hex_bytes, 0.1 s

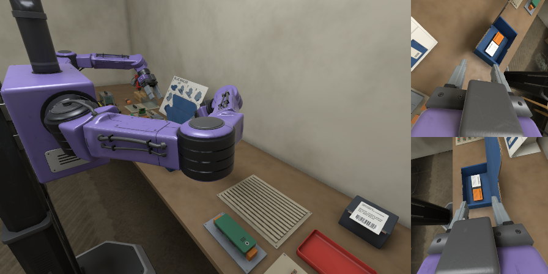R -19 317 734, -49 64 59, 77 0 64, 55. L -257 318 1062, 50 76 -42, -43 -20 -88, 58. Base. Camera 563, 2 46 89, 100 -5 0

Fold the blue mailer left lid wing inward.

8258CC8267FB89080D6A17C072D8607708B69346877FD800803
